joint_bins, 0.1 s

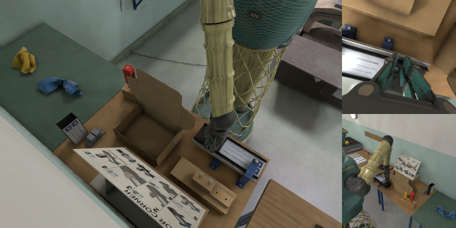R joints 119 -12 23 99 -37 -24 62, 671 77 113, 0 0 -100, -10 -99 0, 18. Torso joints 827. Base. Camera 1102 125 988, -46 -27 -84, -51 86 0

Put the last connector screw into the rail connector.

129 129 129 129 128 127 128 56 128 128 128 128
